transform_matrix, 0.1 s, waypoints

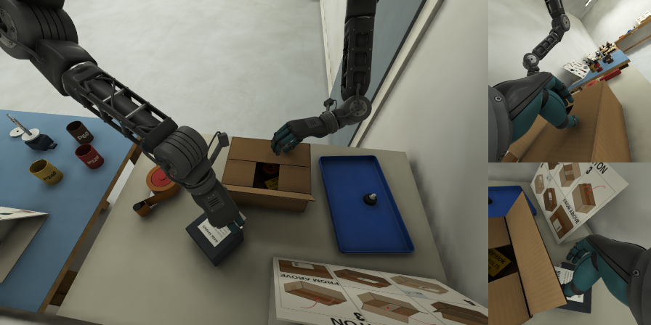R 395 -81 954, -30 4 -95, 88 39 -26, 57, tips 15 11 125, 24 83 126, 6 83 125, -10 40 66. L 215 95 947, 9 -57 -82, -12 81 -57, 30, tips 15 -24 124, 21 -69 126, 4 -69 125, -12 -70 121. Base. Camera 636 -54 1482, -58 5 -81, 14 99 -4
right matrix: -0.363 0.884 -0.296 0.395 0.920 0.391 0.040 -0.081 0.151 -0.258 -0.954 0.954; gripper: 0.057; thumb: 0.015 0.011 0.125; index: 0.024 0.083 0.126; middle: 0.006 0.083 0.125; ring: -0.010 0.040 0.066
left matrix: -0.989 -0.115 0.090 0.215 -0.146 0.812 -0.566 0.095 -0.008 -0.573 -0.820 0.947; gripper: 0.030; thumb: 0.015 -0.024 0.124; index: 0.021 -0.069 0.126; middle: 0.004 -0.069 0.125; ring: -0.012 -0.070 0.121
base: 0.000 0.000 0.000

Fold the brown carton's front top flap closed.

right matrix: -0.367 0.878 -0.307 0.330 0.916 0.399 0.047 -0.061 0.164 -0.264 -0.951 0.980; gripper: 0.058; thumb: 0.015 0.010 0.125
left matrix: -0.989 -0.116 0.088 0.211 -0.146 0.813 -0.564 0.096 -0.006 -0.571 -0.821 0.943; gripper: 0.039; thumb: 0.016 -0.015 0.125; index: 0.021 -0.070 0.126
